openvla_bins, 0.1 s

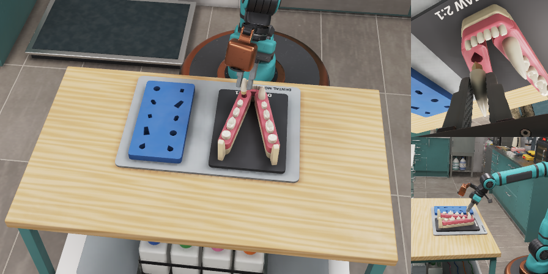R 101 -138 1477, -16 92 36, 94 26 -23, 17. Camera 1983, -1 -66 -76

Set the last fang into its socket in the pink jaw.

128 128 128 128 128 128 30
